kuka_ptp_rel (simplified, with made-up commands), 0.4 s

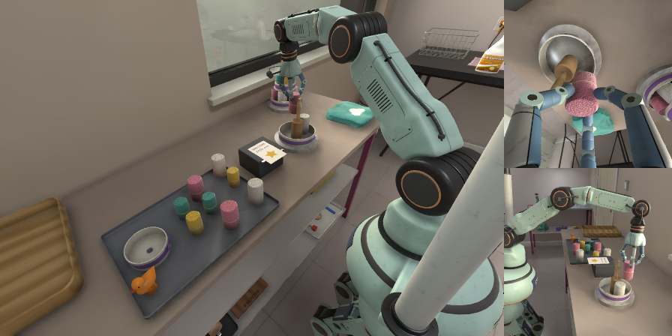R joints 23 45 50 -6 81 34, 577 -284 201, -7 -13 -99, 57 -82 6, 39, tips 0 -31 146, 17 9 145, -28 16 146. Torso joints 311. Base. Camera 9 504 595, 56 -52 -64, -71 -71 -5

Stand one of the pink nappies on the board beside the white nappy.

PTP_REL {A1 -0.15, A2 0.84, A3 0.50, A4 0.51, A5 -0.55, A6 0.09}
GRIP(24.0)
SET_index({index_x 0.2, index_y 0.9, index_z 1.1})
